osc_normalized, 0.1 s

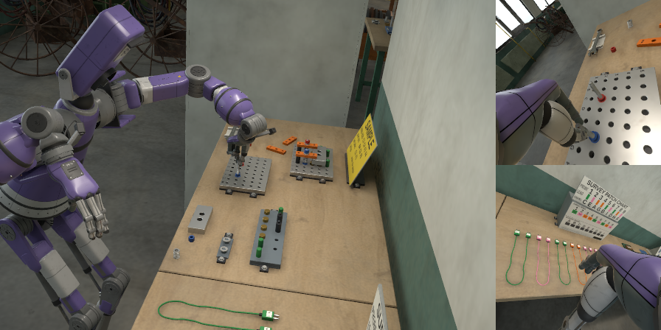R 375 -406 318, 0 0 -100, 92 -38 0, 96, tips 15 -12 123, 21 106 124, 4 106 125, -13 107 122. L 465 394 86, 0 0 -100, 75 -66 0, 0, tips 15 -36 124, 16 -58 126, 6 -43 74, -10 -40 66. Base. Camera 939 -1139 954, -24 84 -48, 95 31 7

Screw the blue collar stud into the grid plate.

[0.000, 0.000, 0.000, 0.000, 0.000, 0.000, -1.00, 0.000, 0.000, 0.000, 0.000, 0.000, 0.000, 0.000, 0.000, 0.000, 0.000, 0.000, 0.000, -0.002, 0.004, 0.002, 0.000, 0.000, -0.320, 1.00, 0.007, -0.035, -0.011, 0.000, 0.003, -0.011, 0.000, 0.000, 0.000, 0.000, 0.000, 0.000, 0.000, 0.000, 0.000]
